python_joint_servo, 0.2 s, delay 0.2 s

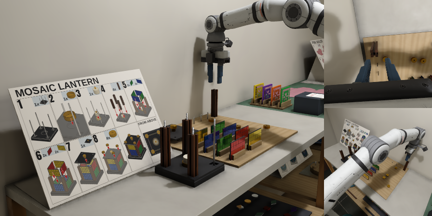R joints 18 60 41 0 79 -100, 761 -225 168, 0 0 -100, -99 14 0, 32. Torso joints 543. Camera 119 1107 423, 55 -80 -24, -83 -56 -2
arm.servo_j([0.311, 1.052, 0.721, 0.001, 1.371, -1.737])
arm.gripper.move(0.032)
torso.move(0.543)

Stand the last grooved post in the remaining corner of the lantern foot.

arm.servo_j([0.323, 1.113, 0.638, -0.001, 1.387, -1.748])
